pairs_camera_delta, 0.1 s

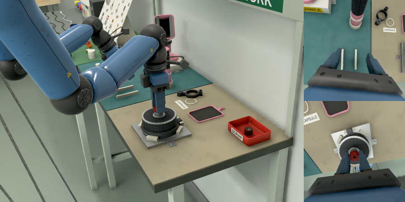R 21 16 1103, 8 88 46, 31 42 -85, 27. L -92 -114 1372, 54 68 49, 24 43 -87, 76. Base. Camera 616, -8 -88 -46

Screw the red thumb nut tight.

R: position x=-1 y=+0 z=+0 rotation rx=+1.0 ry=+10.2 rz=+5.3 grip=-27 | L: position x=+0 y=+0 z=+0 rotation rx=+0.1 ry=+0.0 rz=+0.1 | base forward=+0 left=+0 turn_left=+0.0
